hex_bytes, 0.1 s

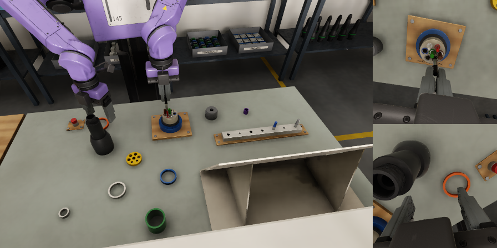R -293 510 534, 0 100 0, -93 0 37, 74. L -77 472 579, 0 100 0, -99 0 -13, 7. Base. Camera 601, -1 72 69, 100 2 0

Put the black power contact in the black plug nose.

800800800800800800366801800823800800800FF6800800800
